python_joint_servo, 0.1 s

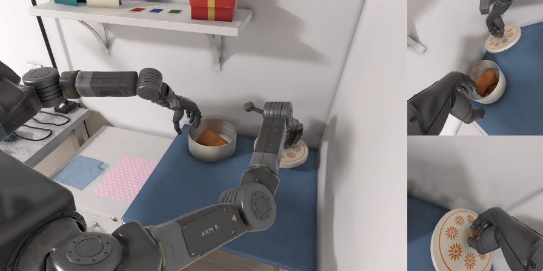R joints 78 22 -40 48 34 -63 18, 768 -291 79, 11 -1 -99, 99 -10 11, 18, tips 15 29 124, 22 62 126, 4 63 125, -13 56 122, -28 58 109. L joints 100 20 -88 83 63 -64 47, 620 -5 122, 4 -1 -100, -92 39 -4, 48, tips 15 -16 124, 21 -78 125, 4 -79 125, -13 -79 122, -27 -81 109. Torso joints 197. Base. Camera -32 -460 681, 69 41 -60, 52 -86 0
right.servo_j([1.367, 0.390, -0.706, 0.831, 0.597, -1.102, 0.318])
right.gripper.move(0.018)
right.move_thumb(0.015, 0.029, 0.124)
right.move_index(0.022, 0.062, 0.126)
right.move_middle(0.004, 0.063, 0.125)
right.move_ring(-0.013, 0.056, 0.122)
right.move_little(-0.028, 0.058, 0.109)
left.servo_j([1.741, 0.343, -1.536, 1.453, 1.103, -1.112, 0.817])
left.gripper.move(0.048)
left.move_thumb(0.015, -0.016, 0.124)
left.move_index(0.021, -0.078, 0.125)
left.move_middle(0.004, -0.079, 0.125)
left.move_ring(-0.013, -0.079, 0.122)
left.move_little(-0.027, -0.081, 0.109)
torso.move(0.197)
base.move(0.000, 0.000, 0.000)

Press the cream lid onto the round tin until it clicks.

right.servo_j([1.405, 0.401, -0.701, 0.898, 0.612, -1.190, 0.322])
right.gripper.move(0.003)
right.move_thumb(0.018, 0.046, 0.119)
right.move_index(0.021, 0.050, 0.122)
right.move_middle(0.004, 0.059, 0.124)
left.servo_j([1.756, 0.483, -1.538, 1.702, 1.096, -1.173, 0.913])
left.move_middle(0.004, -0.078, 0.125)
